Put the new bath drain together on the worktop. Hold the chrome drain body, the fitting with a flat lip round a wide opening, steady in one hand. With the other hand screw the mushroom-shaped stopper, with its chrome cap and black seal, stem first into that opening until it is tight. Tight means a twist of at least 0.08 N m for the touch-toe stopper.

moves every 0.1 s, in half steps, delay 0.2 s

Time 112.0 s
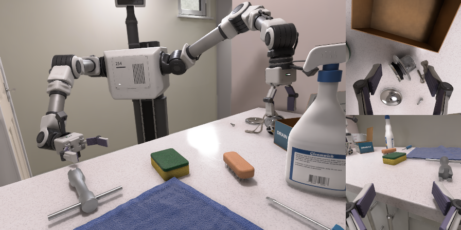C515 R438559388586499450450500414096e389501468 L578544410509599490408504460066e574462490

L467508500474478481500
L467508500477476482500
L468508501476476480500
L468510501476478480500
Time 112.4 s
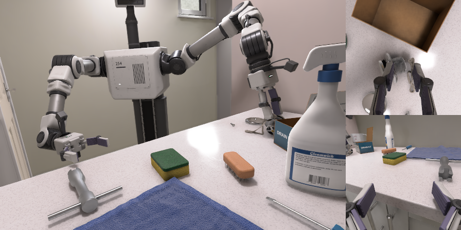C515 R438559388586499450450500414096e389501468 L571546409527593476418509444020e573460491

L469514500477478482500
L469510500477476482500
L468510501476476480500
L471512502476476480500
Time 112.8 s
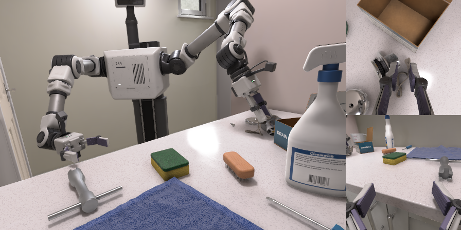C515 R438559388586499450450500414096e389501468 L566548409543584467428510431020e567456487

L476518503476476480500
L485524502476476480500
L489528502477478482500
L494532502484484486500
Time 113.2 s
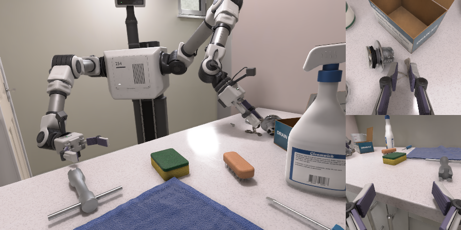C515 R438559388586499450450500414096e389501469 L559552409563568462445505416020e546453470

L498534504490492492500
L500530504496496498500
L499524506
L485512510
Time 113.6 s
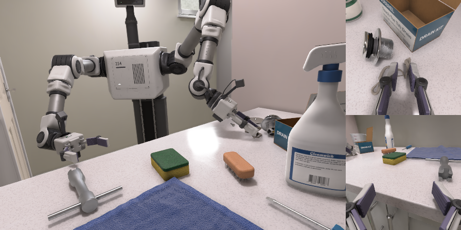C515 R438559387586499450450500414096e389501469 L558559409573558462454500411020e537459461

L470508517
L462508522
L460506523
L463498521
